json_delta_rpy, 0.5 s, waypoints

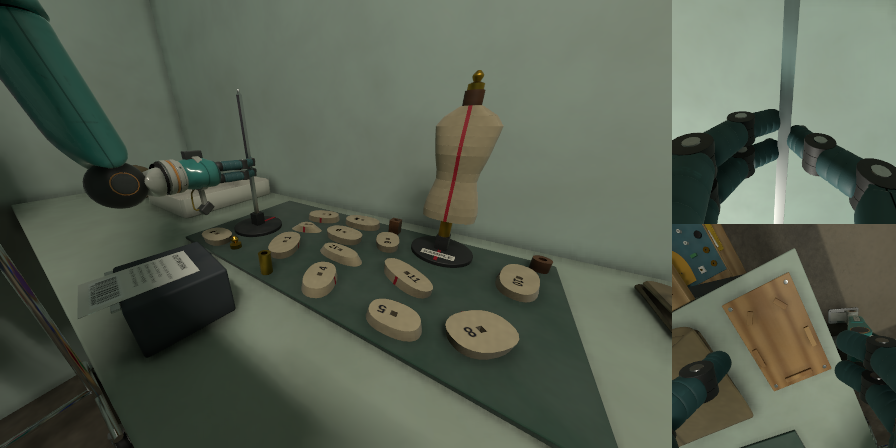R 363 -398 1091, 0 0 -100, -100 8 0, 72, tips 0 -46 146, 12 44 146, -12 44 146. L 335 622 969, 94 33 -1, -33 94 0, 1, tips 0 10 145, 12 -9 146, -12 -9 146. Base. Head 52 24. Camera 165 72 1056, 57 72 -40, 78 -62 0

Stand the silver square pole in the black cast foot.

{"right": {"rotation": {"roll": 0.0, "pitch": -0.1, "yaw": -0.1}, "grip": 0.58, "index": {"index_x": 0.0, "index_y": 0.4, "index_z": 0.0}, "middle": {"middle_x": 0.0, "middle_y": 0.4, "middle_z": 0.0}}, "left": {"position": {"x": -0.1, "y": 0.1, "z": -10.8}, "thumb": {"thumb_x": 0.0, "thumb_y": 1.8, "thumb_z": 0.1}, "index": {"index_x": 0.0, "index_y": -1.6, "index_z": 0.1}, "middle": {"middle_x": 0.0, "middle_y": -1.6, "middle_z": 0.1}}, "base": {"forward": -0.1, "left": 0.2, "turn_left": 0.0}}
